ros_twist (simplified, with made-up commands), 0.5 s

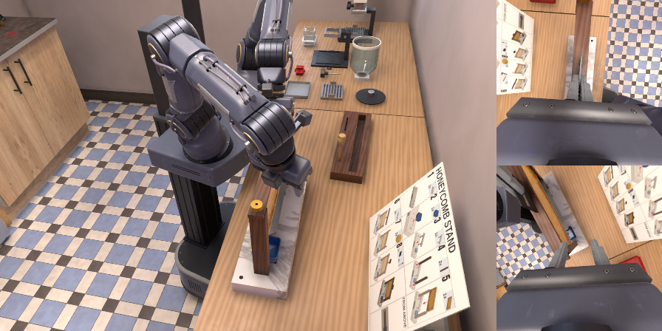R 452 -386 386, -1 37 -93, 99 -13 -6, 45. L 334 -233 347, 16 -43 -89, -96 -26 -5, 3. Base. Camera 696 -937 981, -39 64 -66, 88 47 -6

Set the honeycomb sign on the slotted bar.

right_twist: {linear: {x: 0.000, y: 0.000, z: 0.000}, angular: {x: 0.00, y: 0.00, z: 0.00}}
right_gripper: {position: 0.045}
left_twist: {linear: {x: -0.002, y: 0.008, z: -0.004}, angular: {x: -0.02, y: 0.04, z: 0.00}}
left_gripper: {position: 0.000}
cmd_vel: {linear: {x: 0.000, y: 0.000}, angular: {z: 0.000}}
